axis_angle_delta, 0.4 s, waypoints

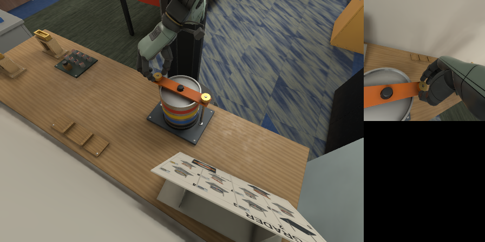R 409 -227 215, 0 0 -100, 14 -99 0, 29, tips 15 34 147, 29 80 150, 5 83 150, -16 76 145. Base. Camera 868 -249 656, -48 12 -87, 23 97 0

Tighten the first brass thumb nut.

position: -0.7 -0.9 2.5; rotation: -0.01 -0.02 1.00 5.3; gripper: 6.1; thumb: 0.3 -1.8 0.1; index: -0.1 1.7 -0.1; middle: 0.1 1.7 0.0; ring: 0.0 2.0 0.0
base: 0.0 0.0 0.0
